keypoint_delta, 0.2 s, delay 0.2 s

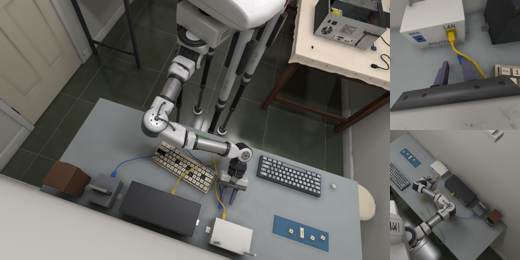R 225 911 131, -18 65 -74, -98 -2 22, 29. Base. Camera 945, 9 89 45, 100 -10 0

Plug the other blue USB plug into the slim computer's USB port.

R481512491504500500495499502 B500500500
